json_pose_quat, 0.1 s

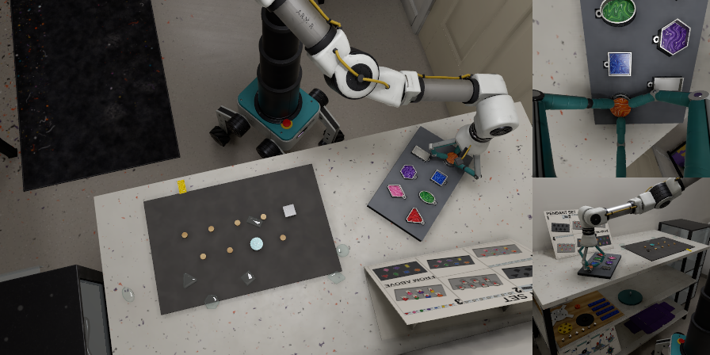R 636 25 11, 0 0 -100, -91 42 0, 27, tips 0 -19 167, 18 10 167, -18 10 166. Base. Camera 544 -661 1242, -21 22 -95, 74 67 -1
{"arm": {"position": [0.636, 0.025, 0.011], "rotation": [0.001, 0.538, -0.843, 0.000], "gripper": 0.027, "thumb": [0.000, -0.019, 0.167], "index": [0.018, 0.010, 0.167], "middle": [-0.018, 0.010, 0.166]}, "base": [0.000, 0.000, 0.000]}

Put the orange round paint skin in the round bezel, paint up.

{"arm": {"position": [0.636, 0.026, 0.007], "gripper": 0.013, "thumb": [0.000, -0.015, 0.165], "index": [0.013, 0.007, 0.166], "middle": [-0.014, 0.008, 0.164]}}
